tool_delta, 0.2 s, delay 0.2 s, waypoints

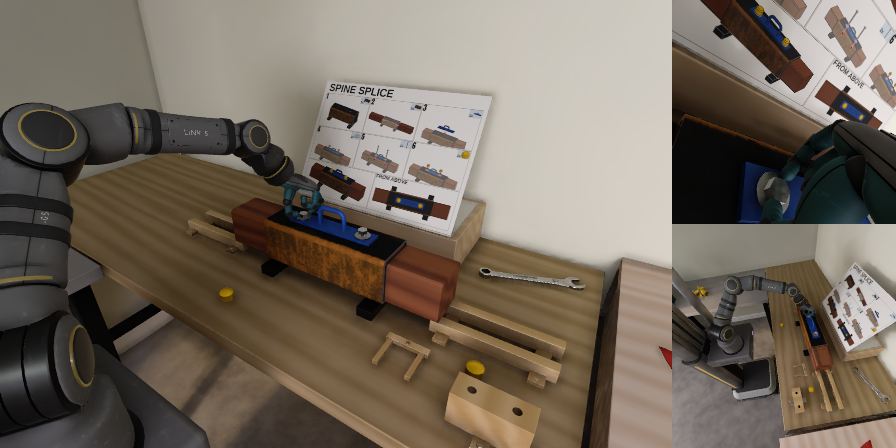R -75 394 752, -1 100 -1, 91 1 41, 12, tips 14 22 91, 14 54 92, 6 37 53. Base. Camera 1348, -1 48 88, 100 2 0

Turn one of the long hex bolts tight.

R501503499499499383503t500499499i499503500m500500506 B500500500
